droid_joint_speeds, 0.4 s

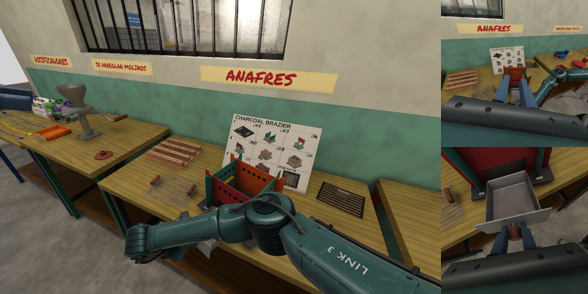R joints 70 -19 -111 60 -129 95 135, 458 74 82, 45 -44 -78, -71 -70 -2, 25. L joints 84 94 -50 116 -42 55 -37, 400 282 561, 56 -76 -32, -82 -55 -13, 22. Torso joints 485. Base. Camera 119 -5 637, 86 -4 -52, -5 -100 0

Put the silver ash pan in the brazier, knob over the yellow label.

[-0.05, -0.02, -0.04, -0.07, -0.02, -0.05, 0.00, 1.00, 0.00, 0.00, 0.00, 0.00, 0.00, 0.00, 0.00, 0.80, 0.001, 0.000, 0.000, 0.000]
